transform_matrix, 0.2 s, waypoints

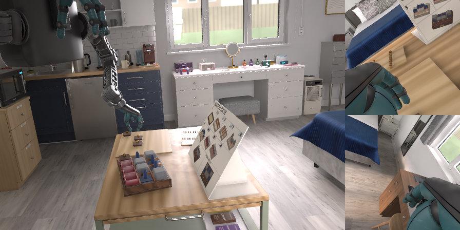R 598 -447 607, 0 0 -100, 100 0 0, 96, tips 15 -12 123, 21 106 124, 4 106 125, -13 107 122. L 215 279 113, 1 -2 -100, -86 -51 1, 23, tips 15 -28 125, 24 -66 126, 6 -66 126, -10 -40 66. Base. Camera 1032 -936 590, -42 87 -28, 91 41 -7
right matrix: -0.002 1.000 -0.002 0.598 1.000 0.002 0.003 -0.447 0.003 -0.002 -1.000 0.607; gripper: 0.096; thumb: 0.015 -0.012 0.123; index: 0.021 0.106 0.124; middle: 0.004 0.106 0.125; ring: -0.013 0.107 0.122
left matrix: 0.510 -0.860 0.005 0.215 -0.860 -0.510 -0.024 0.279 0.023 0.008 -1.000 0.113; gripper: 0.023; thumb: 0.015 -0.028 0.125; index: 0.024 -0.066 0.126; middle: 0.006 -0.066 0.126; ring: -0.010 -0.040 0.066
base: 0.000 0.000 0.000

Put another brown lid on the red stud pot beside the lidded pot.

right matrix: 0.000 1.000 0.000 0.598 1.000 0.000 0.000 -0.448 0.000 0.000 -1.000 0.606
left matrix: 0.516 -0.857 0.002 0.201 -0.856 -0.516 -0.020 0.314 0.018 0.008 -1.000 0.092; ring: -0.010 -0.040 0.065
base: 0.000 0.000 -0.001
